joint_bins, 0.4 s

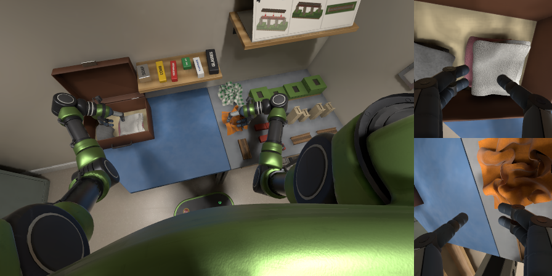R joints 29 5 90 70 -105 90, 489 -257 102, 13 48 -87, -22 -84 -50, 46, tips 0 -32 145, 12 31 147, -12 31 147. L joints 22 29 67 48 -105 74, 629 333 116, 13 -13 -98, -1 -99 13, 43, tips 0 31 146, 12 -29 147, -12 -30 147. Torso joints 696. Base. Camera 92 -14 879, 40 -10 -91, -24 -97 0

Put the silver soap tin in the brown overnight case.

128 128 128 128 128 128 95 128 128 128 128 128 128 128 128 128 125 113 173 132 126 141 91 128 128 128 128 126 128 128 127 128 128 128 128 128
